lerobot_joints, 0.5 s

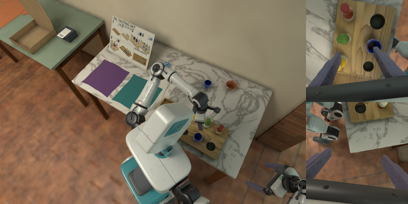R joints 139 70 -116 88 -49 104 -70, 399 -350 220, -4 42 -91, 100 9 0, 128. L joints 116 26 -85 109 -69 89 36, 379 31 172, 13 -13 -98, -75 -66 -1, 82. Torso joints 226. Base. Camera -59 -219 1246, 22 43 -87, 83 -55 -6
{"right_j1.pos": 139.1, "right_j2.pos": 69.6, "right_j3.pos": -115.5, "right_j4.pos": 88.1, "right_j5.pos": -49.1, "right_j6.pos": 104.1, "right_j7.pos": -69.7, "right_grip.pos": 100, "left_j1.pos": 116.4, "left_j2.pos": 26.0, "left_j3.pos": -85.2, "left_j4.pos": 108.8, "left_j5.pos": -68.6, "left_j6.pos": 89.1, "left_j7.pos": 36.4, "left_grip.pos": 64, "t1.pos": 225.7, "forward.pos": 0.0, "left.pos": 0.0, "turn_left.pos": 0.0}

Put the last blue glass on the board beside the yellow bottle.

{"right_j1.pos": 139.1, "right_j2.pos": 69.5, "right_j3.pos": -115.5, "right_j4.pos": 88.1, "right_j5.pos": -49.1, "right_j6.pos": 104.1, "right_j7.pos": -69.6, "right_grip.pos": 100, "left_j1.pos": 116.9, "left_j2.pos": 33.6, "left_j3.pos": -86.2, "left_j4.pos": 97.1, "left_j5.pos": -72.5, "left_j6.pos": 94.2, "left_j7.pos": 28.2, "left_grip.pos": 64, "t1.pos": 225.7, "forward.pos": 0.0, "left.pos": 0.0, "turn_left.pos": 0.0}
